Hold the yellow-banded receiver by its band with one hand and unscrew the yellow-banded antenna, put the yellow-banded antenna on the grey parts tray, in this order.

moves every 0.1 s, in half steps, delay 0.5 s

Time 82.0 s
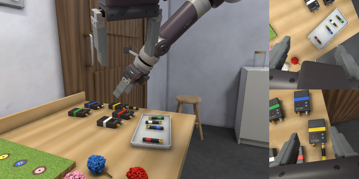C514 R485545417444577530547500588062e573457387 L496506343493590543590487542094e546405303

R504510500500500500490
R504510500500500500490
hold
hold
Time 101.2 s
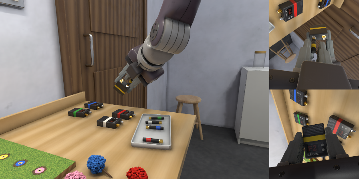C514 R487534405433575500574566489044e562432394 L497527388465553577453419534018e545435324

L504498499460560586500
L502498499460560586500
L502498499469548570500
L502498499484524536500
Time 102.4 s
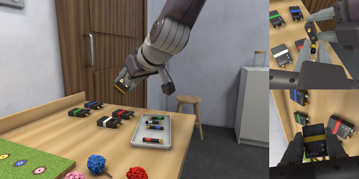C514 R487534405433575500574566489044e562432394 L497526389465553577588490547018e551440320

L504498499537448422500
L504498499540442412500
L504498499541440412500
L504498499541440412500
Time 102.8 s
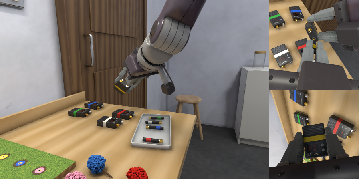C514 R487534405434575500574566489044e562432394 L497526389465553577587489547009e551440320

R502498499 L504498499542442414500
L502498499542442414500
L502498499541442412500
L502498499541440412500
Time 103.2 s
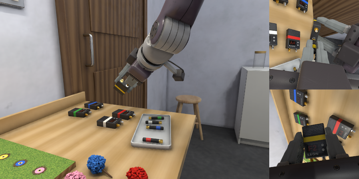C514 R487534405434575500574566489044e562432394 L497526388465553577544437564009e548438321

L504496499542440414500
L504498499542440414500
L503496501541440412500
L502498499541440412500
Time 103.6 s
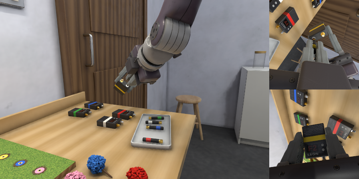C514 R487534405434575500574566489044e562432394 L497527388465553577469416544009e546436323

L502498499542440414500
L502498499542440414500
L502496499541442412500
L502496499541442412500
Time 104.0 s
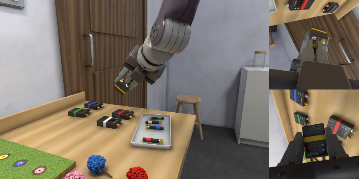C514 R487534405433575500574566489044e562432394 L497526388465553577414449496009e543434325

L502498499540440414500
L502498499540440414500
L502498499541440412500
L502498499541440412500
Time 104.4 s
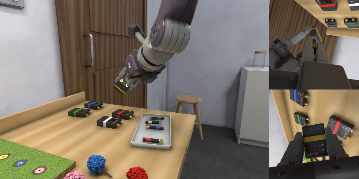C514 R487534405434575500574566489044e562432394 L497527388465553577414515451009e541433326

L502498499541440412500
L502498499541442412500
L502496499542442414500
L502498499542440414500
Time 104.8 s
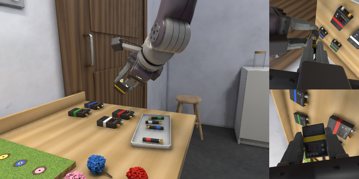C514 R487534405434575500574566489044e562432394 L497526388465553577468571437009e539432328

L502498499541440412500
L502498499541440412500
L502498499531454430500
L502498499517476466500
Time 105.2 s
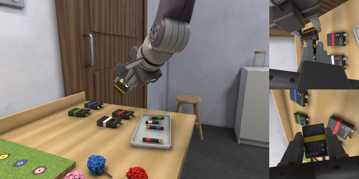C514 R487534405434575501574566489044e562432394 L497527388465553577543582463009e538431329

hold
hold
R504498499500498500500 L502498499500502500500
hold
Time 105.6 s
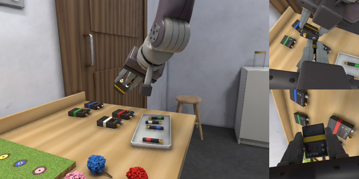C514 R487534405434575500574566489044e562432394 L497526389465553577590542513009e537431329

hold
hold
L502496499500500500510
L502496499500500500509
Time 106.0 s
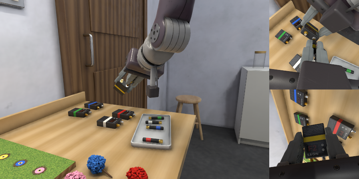C514 R487534405433575500574566489044e562432394 L497526389465553577592533519009e537431330

hold
R501496497
L502498499492514518500
L502498499477536552500
L502498499465554577500
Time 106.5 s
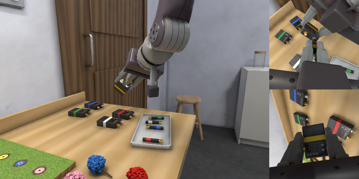C514 R487534405434575500575566490044e562432394 L497526389465553577592533519019e537431330

L502498499460560588500
L504498499459560588500
L504498499459560588500
L502498499460560588500
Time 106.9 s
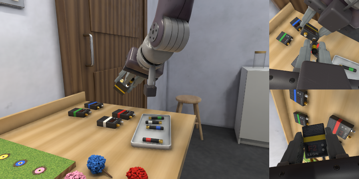C514 R487534405434575500574566490044e562432394 L497526389465553577590542511018e536431329

L502498499460560588500
R502498499 L502498499459560588500
L502498499459560588500
L502498499460562588500
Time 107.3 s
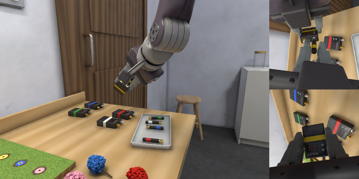C514 R487534405434575500574566490044e562432394 L497526389465553577543582463018e538431329

L502498499460560588500
L502496499460560588500
L504498499459560588500
L502498499459560588500
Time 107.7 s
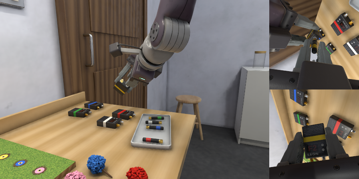C514 R487534405434575500574566490044e562432394 L497526389465553577468571437018e539432328

L502498499459560588500
L502498499460560586500
L502498499460562586500
L501498497460562588500
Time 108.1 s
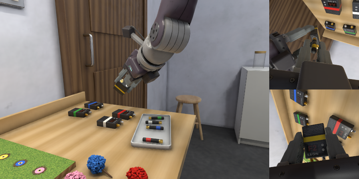C514 R487534405434575500574566490044e562432394 L497526389465553577414514451018e541433327

L502498499459560588500
L502498499459560588500e506506498
L502498499460560588500
L502498499460560588500
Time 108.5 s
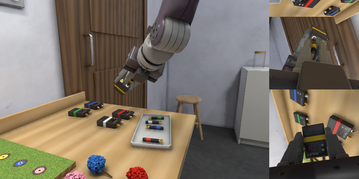C514 R487534405434575500574566490044e562432394 L497526389465553577415448497018e543434325

L502498499459560588500
L502496499459560588500
L504496499460560586500
L504498499458560586500
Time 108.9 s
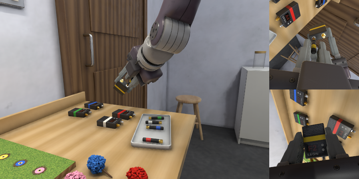C514 R487534405434575500574566490044e562432394 L497526389465553577470416545018e545435324

L502498499459560588500
L502498499469548570500
L502498499486524535500
L502498499495506510500
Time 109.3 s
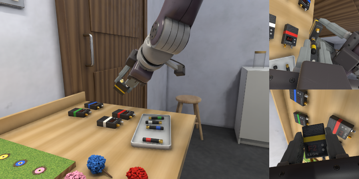C514 R487534405434575500574566490044e562432394 L497526389465553577545437563018e547437322

hold
L502498499499500498482
hold
hold
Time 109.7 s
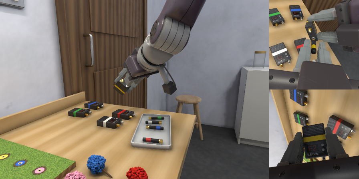C514 R487534405434575500574566490044e562432394 L497526389465553577588489547018e550439320

hold
L502496499510486481500
L502496499525464448500
L502498499537448422500
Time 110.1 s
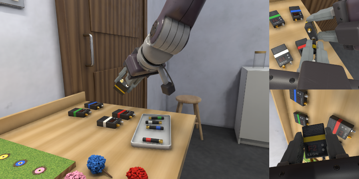C514 R487534405434575500574566490044e562432394 L497526389465553577588490546009e550440320

L502498499540442414500
L504498499542440414500
L504498499541440412500
L504498500541442412500
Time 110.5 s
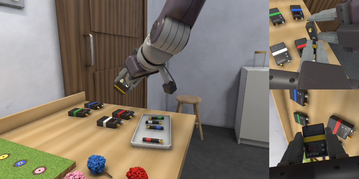C514 R487534405434575500575566490044e562432394 L497526388465553577583480552009e550439320

L503498501542442414500
L502498499542442414500
L502496499541440412500
L502496499541440412500
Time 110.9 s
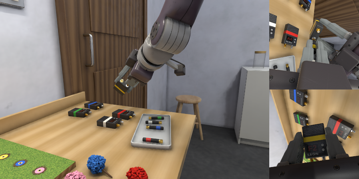C514 R487534405434575500575566490044e562432394 L497526388464553577526427563009e548437322

L503498501542440414500
L503498501542440414500
L502498499540440414500
L502496499540442414500
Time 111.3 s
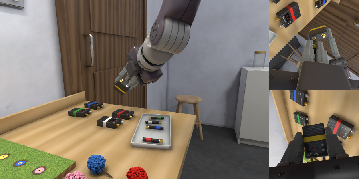C514 R487534405434575500574566490044e562432394 L497526388465553577452419534009e545435324

L502498499541442412500
L502498499541440412500
L502498499541440412500
L503498501540440412500
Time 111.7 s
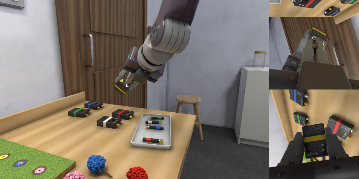C514 R487534405434575500575566490044e562432394 L497527388465553577408463483009e542434325

L503498501540440412500
L503496501541440412500
L502498499542442414500
L502498499542442414500
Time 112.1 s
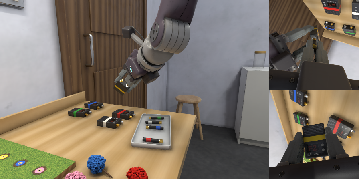C514 R487534405434575500575566489044e562432394 L497526388465553577423531444009e540433327

L502498499541440412500
L502496499541440412500
L502498499541440412500
L502498499542440414500
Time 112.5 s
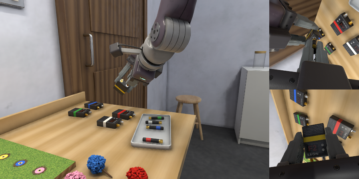C514 R487534405434575500575566490044e562432394 L497526388465553577488579440009e539432328

L502498499542440414500
L502498499532454432500
L502498499516478464500
hold
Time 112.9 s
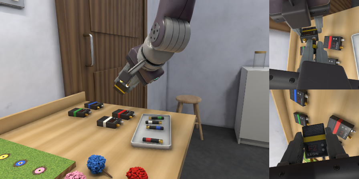C514 R487534405434575500575566490044e562432394 L497526388465553577559576474009e538431329

L502498499
hold
L502498499500500500510
L502498499500500500509
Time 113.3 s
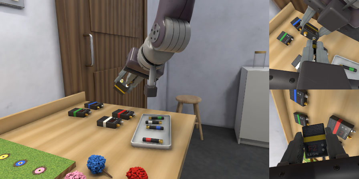C514 R487534405434575500574566490044e562432394 L497526388465553577592535518009e537431330

hold
hold
L502498499492514518500
L502498499477536552500
L502498499465552577500
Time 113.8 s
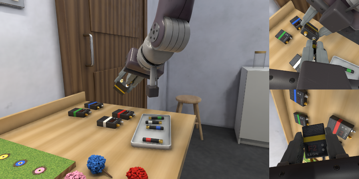C514 R487534405434575500575566490044e562432394 L497526388465553577592533519019e536431330

L502498499460560588500
L502498499460560588500
L504498499460560586500
L502496499460560586500
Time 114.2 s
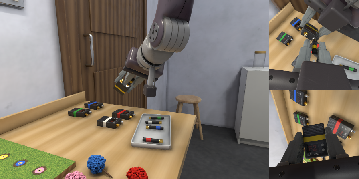C514 R487534405434575500574566490044e562432394 L497526389465553577590542511018e536431329

L502496499460560588500
L502498499460560588500
L502498499460558588500
L502498499460558588500
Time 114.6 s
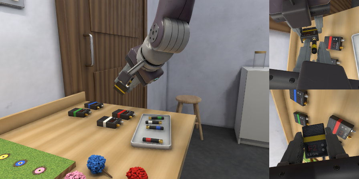C514 R487534405434575500574566490044e562432394 L497527388465553577543582463018e537432329

L504500499460560586500
L502498499460560586500
L502498499460560588500
L502498499460560588500
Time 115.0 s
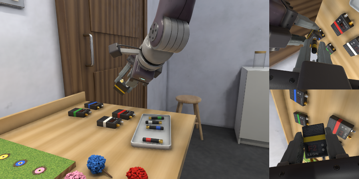C514 R487534405434575500574566490044e562432394 L497526389466553577469571437018e539432328

L502496499460560588500
L502498499460560586500
L502498499460560586500
L502498499460560588500
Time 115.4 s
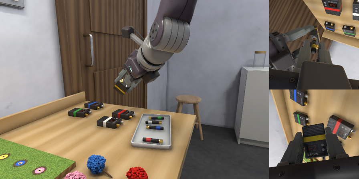C514 R487534405434575500574566490044e562432394 L497526389465553577415516450018e540433327

L504498499460560588500e507508495
L502498499460560588500
L502498499458560586500
L502498499460558586500
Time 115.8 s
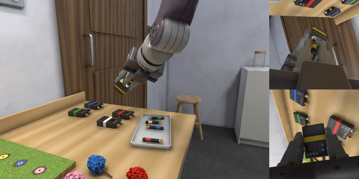C514 R487534405434575500574566490044e562432394 L497526389465553577413451495018e542434325

L504498499460560588500
L502496499460560588500
L502498499460560586500
L502498499460560586500
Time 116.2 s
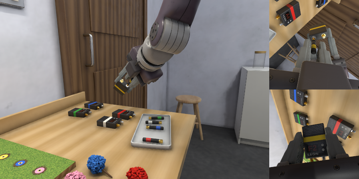C514 R487534405434575500574566490044e562432394 L497526389465553578467416542018e544435324

L502498499460558586500
L502498499468546568500
L504498499484524536500
Le496500501
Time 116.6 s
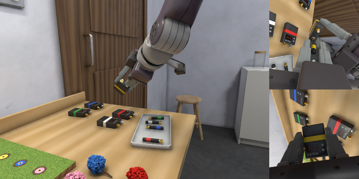C514 R487534405434575500574566490044e562432394 L497526389465553577541434563018e547437322

hold
L502498499501498497482
hold
L502498499500500500500
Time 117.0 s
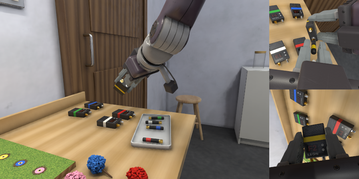C514 R487534405434575500574566490044e562432394 L497526389465553577585484549018e550439320

hold
hold
hold
hold
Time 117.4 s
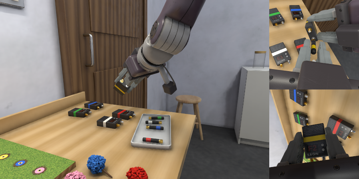C514 R487534405434575500574566490044e561432394 L497526389465553577586485549018e550439320

hold
L502498499509488484500
L502498499523468453500
L502498499531454430500
L504498499535448423500
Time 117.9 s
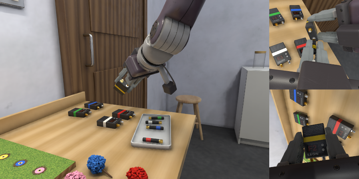C514 R487534405434575500575566490044e561432394 L497526389465553577586485549009e550439320

L504498499537448422500
L503498501537448422500
L502498499537448422500
L504498499537448422500
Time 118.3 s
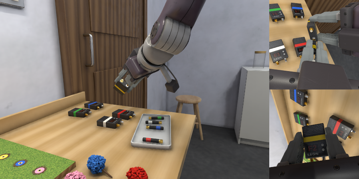C514 R487534405434575500574566490044e561432394 L497526389464553577577469556009e549439321

L502498499538448424500
L503496501538448424500
L503498501537446422500
L503496501537446422500
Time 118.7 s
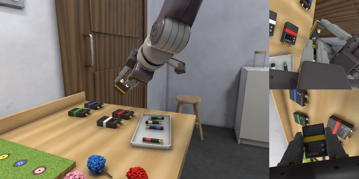C514 R487534405434575500575566490044e561432394 L497526388465553577522425562009e547436323

L502496499537448422500
L502498499538448424500
L502498499538448424500
L502498499537446422500
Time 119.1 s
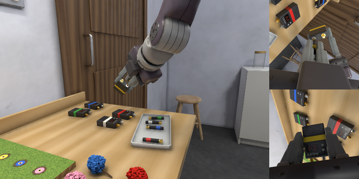C514 R487534405434575500574566490044e561432394 L497527388465553577456418536009e544435324

L502496499529458440500
L505494496514478469500
hold
L503494497
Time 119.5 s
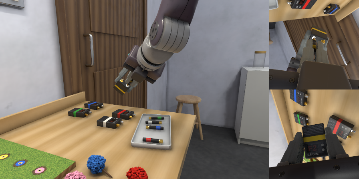C514 R487534405434575500574566490044e561432394 L497526388465553577412453493009e542434325

hold
hold
hold
R501498502 L510490486
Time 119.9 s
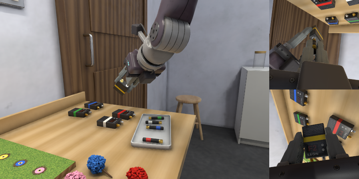C514 R487534405434575500574566490044e562432395 L497526388465553577408496461009e541433326

R501500504502500499500 L515482473
R500502506512492498500 L514480469500496500500
R499502509521482494500 L513488472499492498500
R498504511525478493500 L513496472499492498500
R495504515528478494500 L516504468499492498500
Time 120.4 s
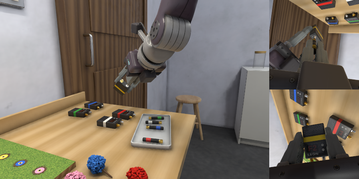C514 R487534405434575500574566490044e561432394 L497526388465553577408497461009e541432326

R494504517528478494500 L517508466499492498500
R494502519528478494500e498508501 L520516463499490498500e510508488
R493500522528478494500e494506502 L518522463499490498500e515516484
R490502523529478493500e493506503 L520528463497490499500e517522483
